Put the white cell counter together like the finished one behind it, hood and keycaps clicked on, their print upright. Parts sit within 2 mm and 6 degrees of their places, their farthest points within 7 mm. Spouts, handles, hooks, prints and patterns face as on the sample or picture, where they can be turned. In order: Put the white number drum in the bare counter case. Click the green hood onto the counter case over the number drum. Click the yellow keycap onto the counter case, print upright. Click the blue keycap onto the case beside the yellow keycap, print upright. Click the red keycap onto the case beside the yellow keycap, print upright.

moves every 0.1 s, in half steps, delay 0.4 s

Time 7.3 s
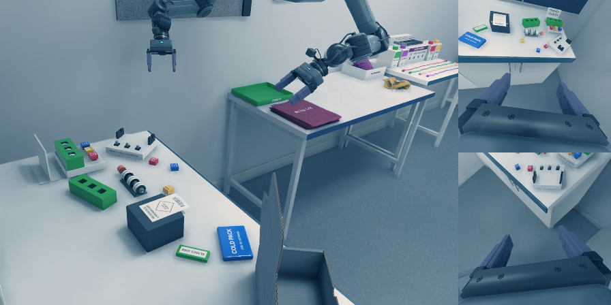C528 R435613633511579440401505489094e467557737 L554598544426563476462490592094e650561620

hold
B501500504
B504499514
B508499527
B511499541
B514499552
B517498561
B519498568
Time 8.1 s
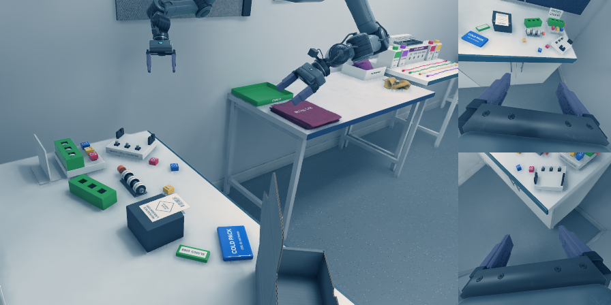C528 R435613629513579440401505486094e465557735 L557598543427563474459490591094e650561621

B520498572
B520499573
B519499570
B518499566
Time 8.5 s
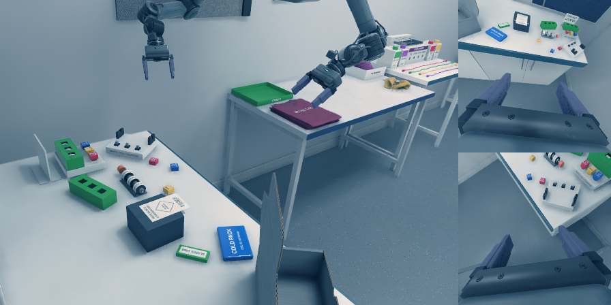C528 R438613608521579442404505472094e452557715 L571598540431563464447490584094e651561631

B517498559
B514498550
B510499539
B507500526
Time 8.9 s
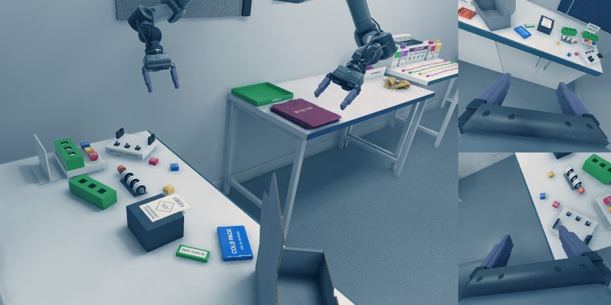C528 R449613572535579449414505449094e438557683 L595598539442563448428490568094e651561646

B503500513
B502499507
B503497514
B506495528
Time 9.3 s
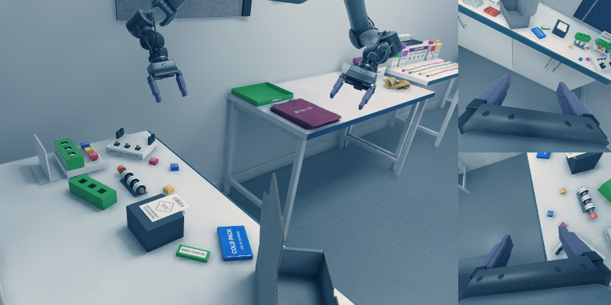C528 R460613553542579455422505437094e432557659 L609598541450563440419490557094e649561656

B508493542
B511491553
B513489562
B515488568
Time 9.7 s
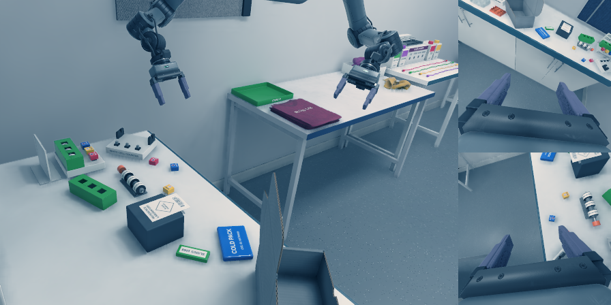C528 R463613548543579457425505434094e431557653 L612598543453563438416490554094e648561659

B515488572
B515488573
B515489571
B514489567
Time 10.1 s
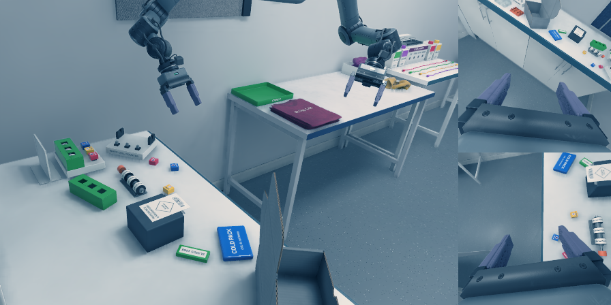C528 R477613531550579465437505422094e428557631 L625598551464563431408490539094e641561670

B513490560
B511492551
B508494539
B505495527
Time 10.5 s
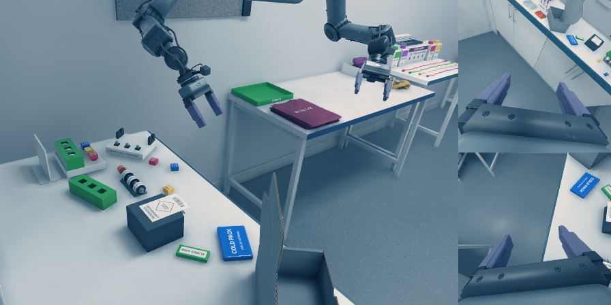C528 R499613513557579477456505410094e429557600 L639598565480563425402490518094e628561685

B502497514
hold
hold
hold
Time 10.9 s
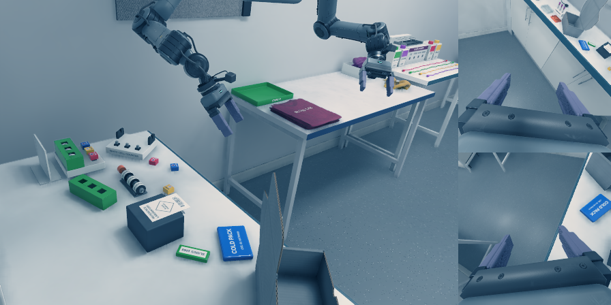C528 R516613503560579485469505405094e434557577 L646598575491563423401490503094e617561693

hold
R488504497509514501460
R475510494518528502460
R465512492525538501460
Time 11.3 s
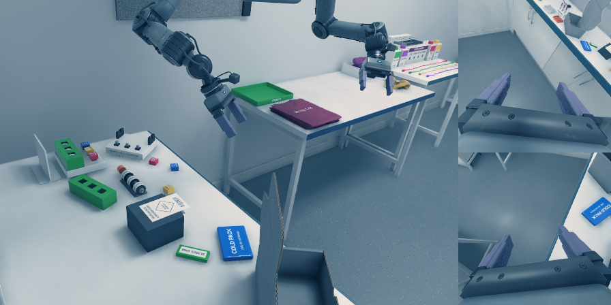C528 R517613503560579486471505405094e435557574 L647598577492563422401490502094e615561694

R457514490528546501500
R454516491528550501462
R456516492528552501500
R457516490528552501500e503508511
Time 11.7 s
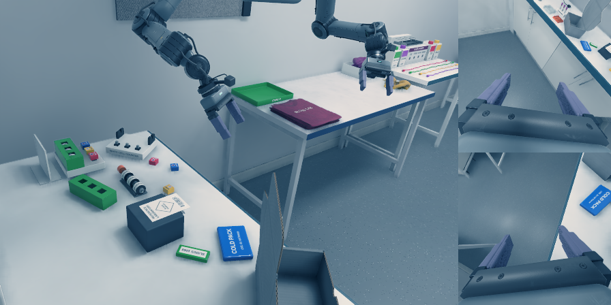C528 R514614502558580485461511409094e435557575 L647598577492563422401490502094e615561694

R455516489526552500500e504508509
R457516490526552500500e501506510
R455514489524552499500e499506509
R457516490524552496500e501506510
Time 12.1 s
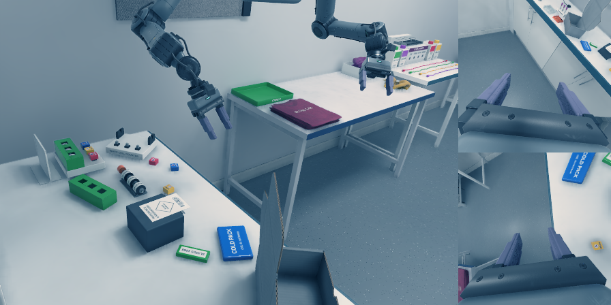C528 R504618500551584482428531438054e433557577 L647598577492563422401490502094e615561694

R456516492524554496500
R457514490523554498500
R455514489521554496500
R457514490521554496500
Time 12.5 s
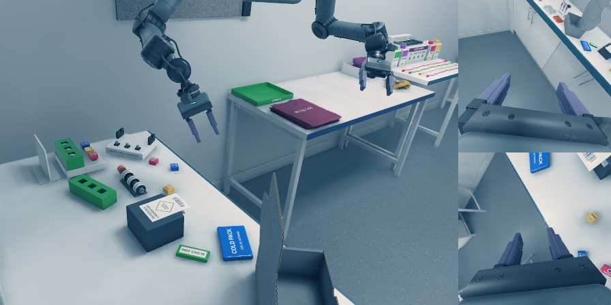C528 R494621498545587480411540478051e434559579 L647598577492563422401490502094e615562694

R456516492519554495500
R457514490518554494500e508510510
R456516492520554494500
R457516490519556493500
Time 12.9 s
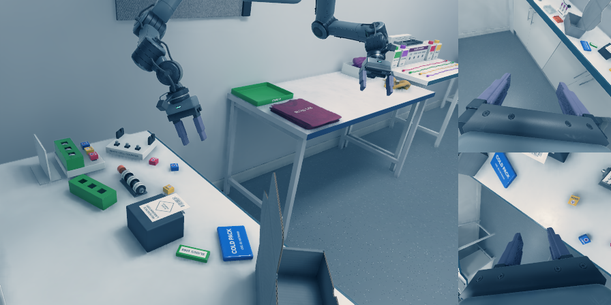C528 R484625496539589478413543523051e434560581 L647598577492563422401490502094e615561694

R455514489516556493500
R456514492516556493500
R459514491517554492500
R457516490517554492500e513508498
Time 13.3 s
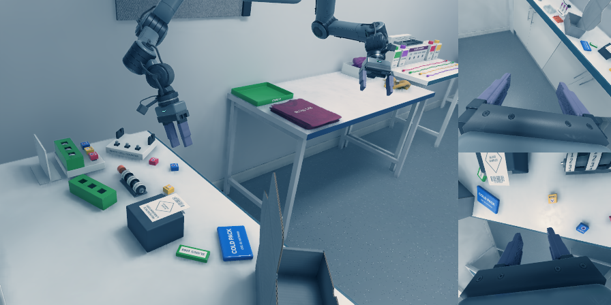C528 R475628494534591476430541558051e435561582 L647598577492563422401490502094e615561694

R457514490515554491500e514508499
R458514493516556489500
R457514490516556489500
R457514490514554490500
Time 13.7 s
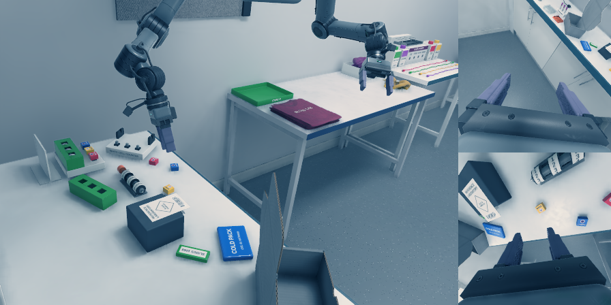C528 R464631492529592475469534589051e436562583 L647598577492563422401490502094e615561694

R459514491514554490500
R458516493516556489500
R457514490515556488500
R457514490514554490500
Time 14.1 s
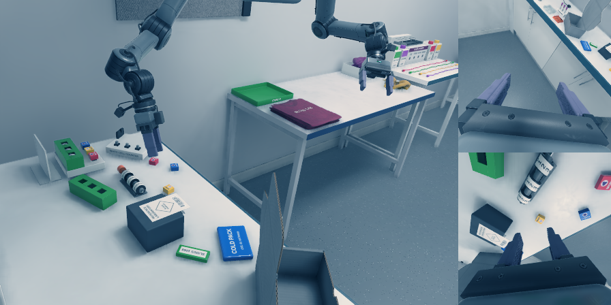C528 R455635490526593474512523597051e439563582 L647598577492563422401490502094e615561694

R459520491514552490500
R468526492511546490500
R474532496507534493500
R485534498504518498500
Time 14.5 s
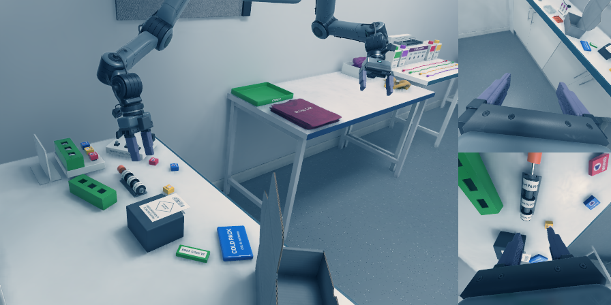C528 R445638488524594474553510584051e440563580 L647598577492563422401490502094e615561694

R495528497
R501516498
hold
hold
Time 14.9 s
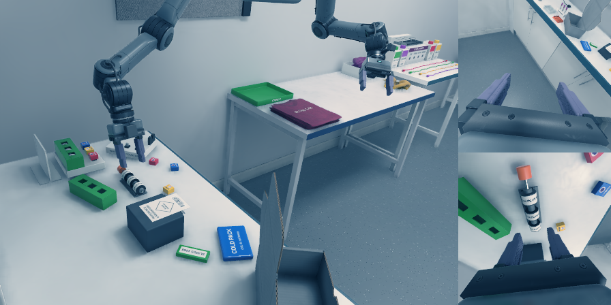C528 R438644487522594474576500565051e442562577 L647598577492563422401490502094e615561694

hold
hold
R500526504
R501552506
R502558504
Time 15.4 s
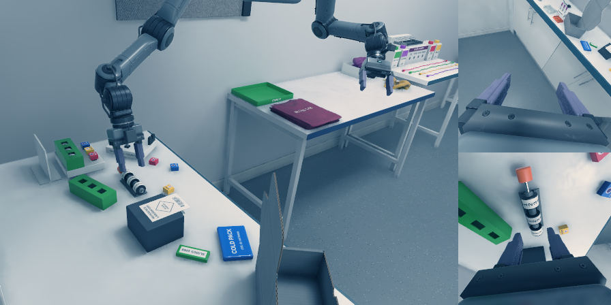C528 R438647487522594474577500564051e442562576 L647598577492563422401490502094e615561694

R500550500
R497538501
R499526502
R500512500
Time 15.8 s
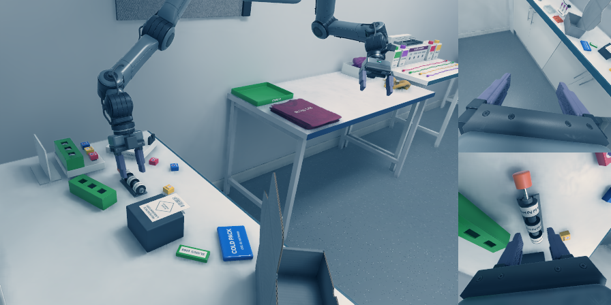C528 R438655487522594474577500564051e443562574 L647598577492563422401490502094e615561694

hold
hold
R500500500500500500460
R500500500500500500460
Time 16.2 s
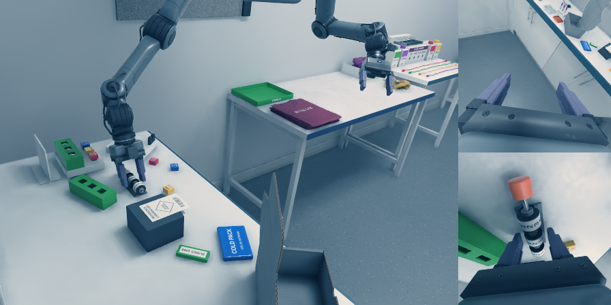C528 R438662488522594474577500564051e445559569 L647598577492563422401490502094e615561694

R500500500500500500460
hold
R500500500500500500463
hold
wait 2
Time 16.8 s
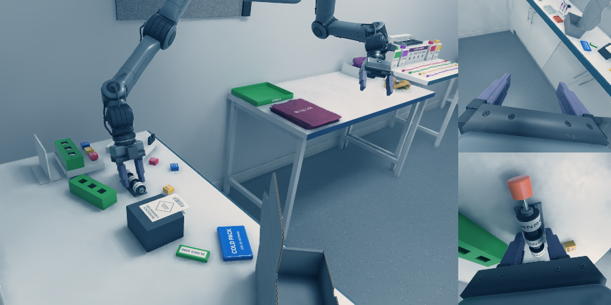C528 R438662488522594474577500564044e445559568 L647598577492563422401490502094e615561694

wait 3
R498474503500506500500e496520533
R495452511502514501500e492534563
R490456531506530501500e498540579
R488466547506548501500
R485478554503556502500
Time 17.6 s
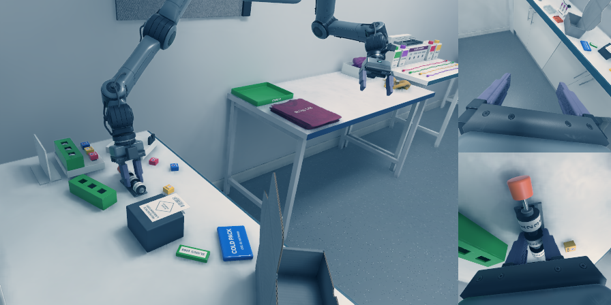C528 R438662488522594474577500564032e445559568 L647598577492563422401490502094e615561694

R484486556503558502500
R485490552502558501500
R485492552500556500500
R484492553500556500500
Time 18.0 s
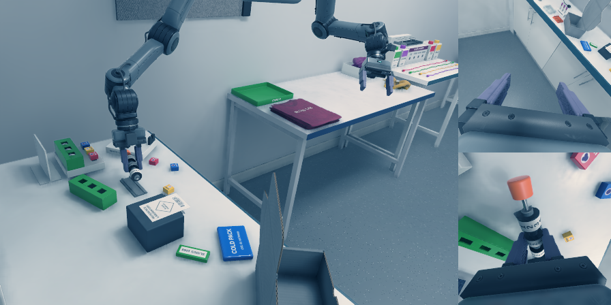C528 R436652495512595473592500540032e445568585 L647598577492563422401490502094e615561694

R485490554499558502500
R486490553498558499500
R485492554498556499500
R485492554500556500500
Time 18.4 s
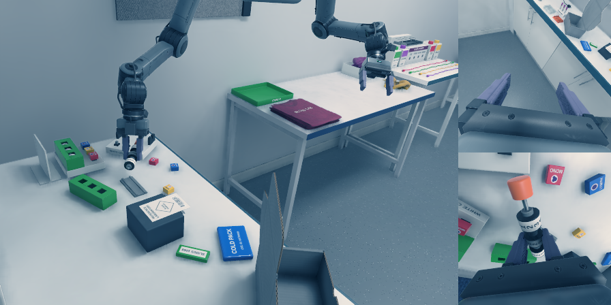C528 R433650506501596471600500503032e451575603 L647598577492563422401490502094e615561694

R487492555499556497500
R487492555499556497500
R486490557501558498500
R487490555503558499500
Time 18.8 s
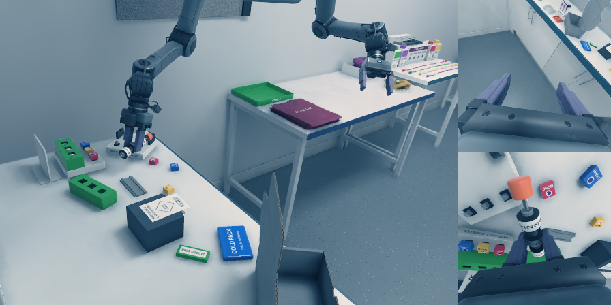C528 R430648519487595473589499455032e459577617 L647598577492563422401490502094e615561694

R487492555503556499500
R487490555503556499500
R488490558503556502500
R486492557502556504500
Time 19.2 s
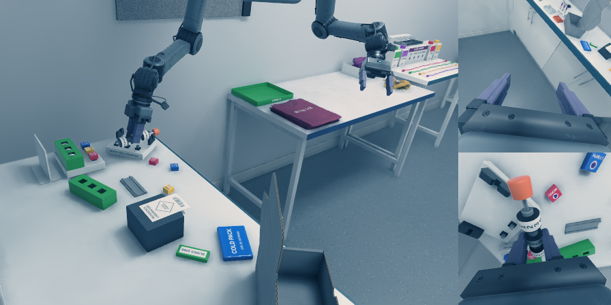C528 R427646532479596481561497421032e464577626 L647598577492563422401490502094e615561694

R486492557501556506500
R489494556501554506500
R488500549500550507500
R491516534501534506500
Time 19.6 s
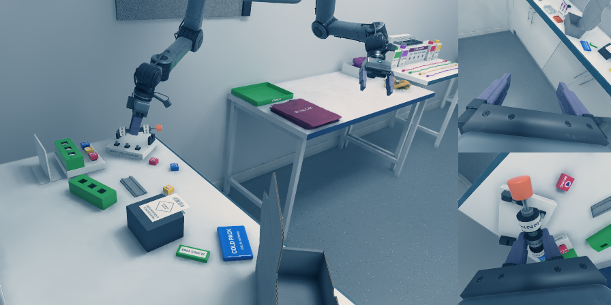C528 R424644545472596493521499402032e464576633 L647598577492563422401490502094e615561694

R496528518501518503500
R500530507
R502524501
R501512498
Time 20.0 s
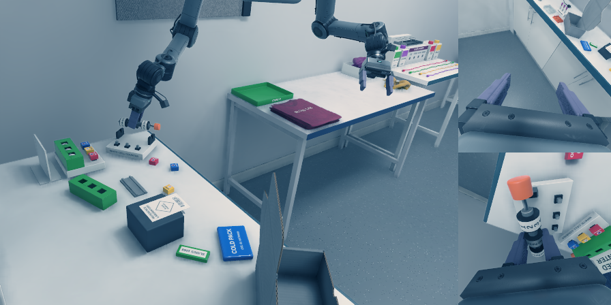C528 R422644556468595505482500402032e459573638 L647598577492563422401490502094e615561694

hold
hold
hold
hold
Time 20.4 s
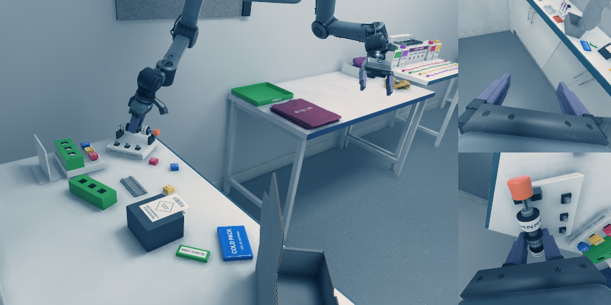C528 R422649558468594507477500403032e459573638 L647598577492563422401490502094e615561694

R498502499
R499508497
R499510497
R501510498
R500510500
R500510500
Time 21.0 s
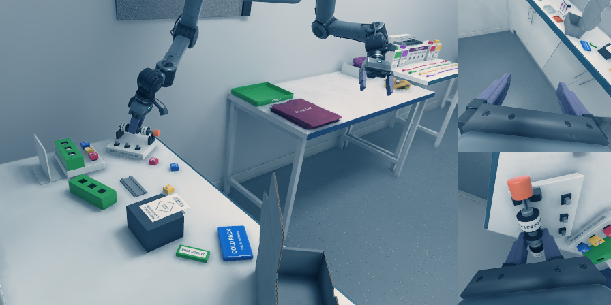C528 R421650558468594507478500403032e459573637 L647598577492563422401490502094e615561694

R500510500
R500510500
R501510498
R500510500
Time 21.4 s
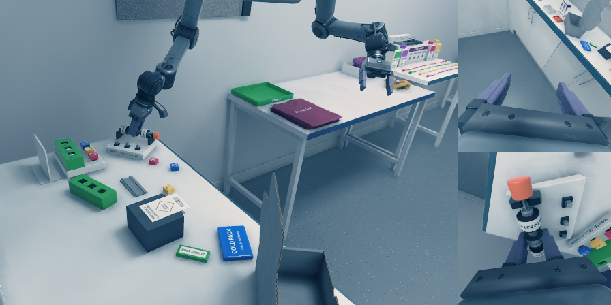C528 R421652557468594507478500403032e460574636 L647598577492563422401490502094e615561694

R500510500
hold
hold
hold
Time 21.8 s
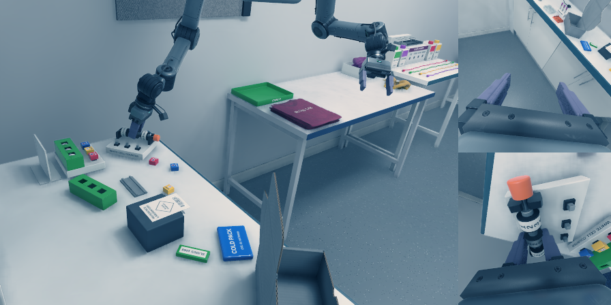C528 R422655557468594507478500403032e461574635 L647598577492563422401490502094e615561694

R500502500502500501513
hold
hold
hold
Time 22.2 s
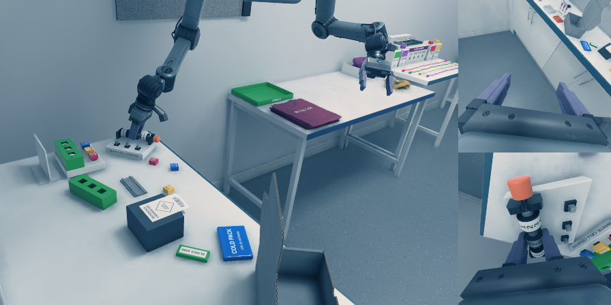C528 R421656557467594507478500403032e461575635 L647598577492563422401490502094e615561694

hold
hold
hold
R500480500
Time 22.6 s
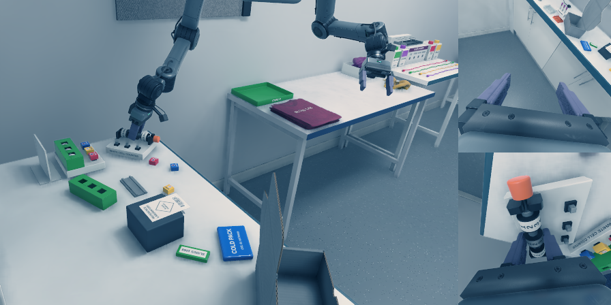C528 R421656557467594508478500403043e461575635 L647598577492563422401490502094e615561694

R500452500498500499526
R497426489497500498500
R496408472495502497500
R493410446487504494500
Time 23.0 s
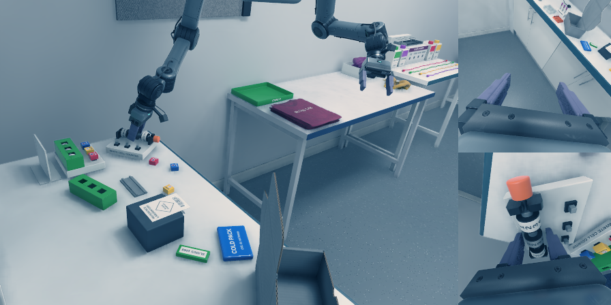C528 R422656557467594508478500403045e461575634 L647598577492563422401490502094e615561694

R490428421480506490500
R491448405479506489500
R487456396477506488500
R487458396479508485500
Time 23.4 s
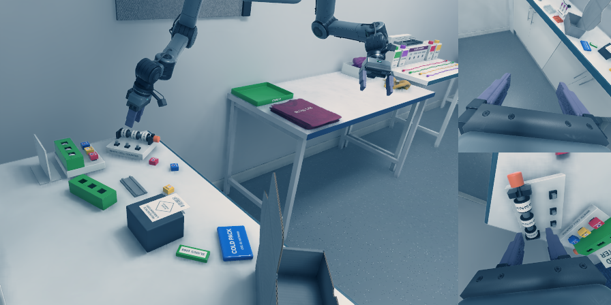C528 R421641554468595505477498403045e458573637 L647598577492563422401490502094e615561694

R490460395481508481500
R490460395485508479500
R489460397490508475500
R490458398493508472500
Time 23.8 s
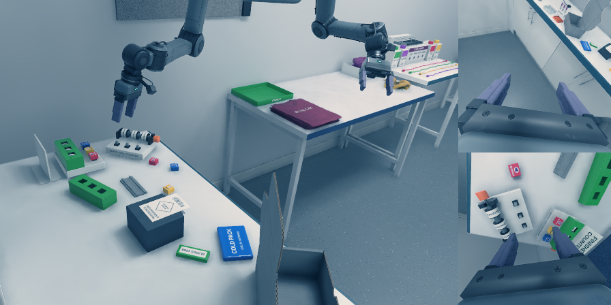C528 R418626532478597489471483406071e466578622 L647598577492563422401490502094e615561694

R490458398495508471500
R491458400497508470500
R491458400501506468500
R492458403503506469500
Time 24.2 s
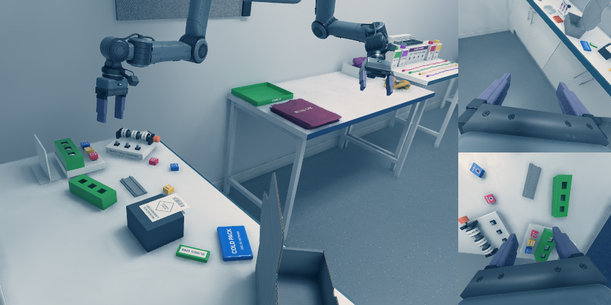C528 R415618509494598480462479410071e471577595 L647598577492563422401490502094e615561694

R493460409504506470500
R495470429504506474500
R496478453503504483500
R500492477501502491500
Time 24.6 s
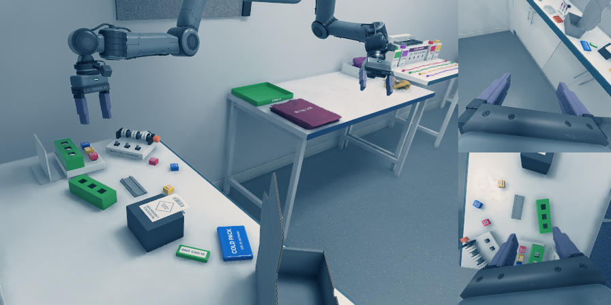C528 R413609486517596479453489412071e465566568 L647598577492563422401490502094e615561694

R501498491
R500500500500500500500
hold
hold
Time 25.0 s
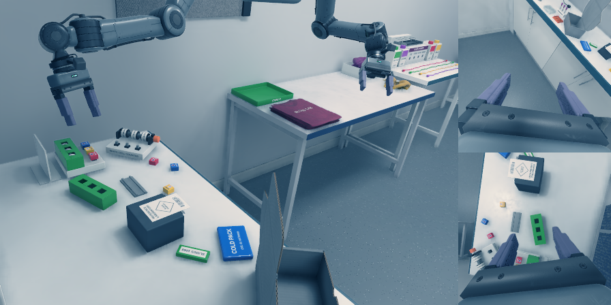C528 R412602472532593481449500414071e454548551 L647598577492563422401490502094e615561694

R500504500 L500504500
R500514500e501514503 L500512500e500512500
R500524500e501528503 L500522500e500524500
R502534501e501538503 L500532500e500534500
